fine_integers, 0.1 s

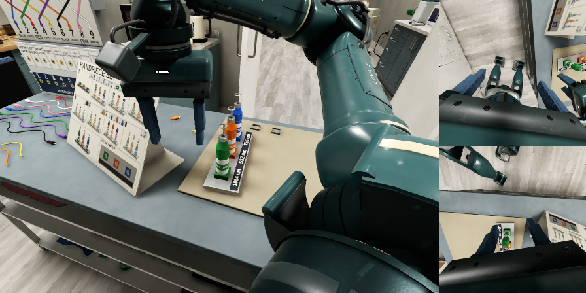R 317 -210 272, 0 1 -100, 75 66 0, 60. L 352 7 401, 0 0 -100, 0 -100 0, 110. Base. Head -47 38. Camera 88 -63 456, 54 -58 -62, -73 -68 0
31676,-20997,27200,-13006,-28570,-104,5993,35245,713,40120,31411,9,5,11000,0,0,0,-8195,6642

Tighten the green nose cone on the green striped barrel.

done
